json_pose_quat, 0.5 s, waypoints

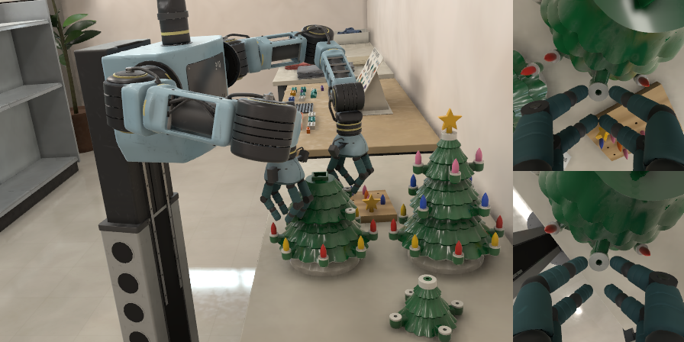R 277 -11 920, 0 -1 -100, 95 -32 1, 24, tips 19 -19 130, 19 21 131, -19 15 129, -19 -15 129. L 389 178 919, 0 0 -100, -95 32 0, 22, tips 18 19 130, 19 -19 131, -19 -8 126, -19 8 126. Base. Camera 591 -1036 1406, -33 88 -33, 94 32 -9
{"right": {"position": [0.277, -0.011, 0.920], "rotation": [0.004, 0.813, 0.583, 0.000], "gripper": 0.024, "thumb": [0.019, -0.019, 0.130], "index": [0.019, 0.021, 0.131], "middle": [-0.019, 0.015, 0.129], "ring": [-0.019, -0.015, 0.129]}, "left": {"position": [0.389, 0.178, 0.919], "rotation": [0.000, -0.584, 0.812, -0.002], "gripper": 0.022, "thumb": [0.018, 0.019, 0.130], "index": [0.019, -0.019, 0.131], "middle": [-0.019, -0.008, 0.126], "ring": [-0.019, 0.008, 0.126]}, "base": [0.000, 0.000, 0.000]}

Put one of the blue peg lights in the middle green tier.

{"right": {"position": [0.320, -0.085, 0.971], "rotation": [0.003, 0.825, 0.565, 0.001], "gripper": 0.027, "thumb": [0.019, -0.022, 0.131], "index": [0.019, 0.022, 0.131], "middle": [-0.019, 0.022, 0.131], "ring": [-0.019, -0.021, 0.131]}, "left": {"position": [0.385, 0.254, 0.940], "rotation": [-0.001, -0.745, 0.667, 0.000], "gripper": 0.024, "thumb": [0.018, 0.020, 0.131], "index": [0.019, -0.021, 0.131], "middle": [-0.019, -0.019, 0.130], "ring": [-0.019, 0.019, 0.130]}}
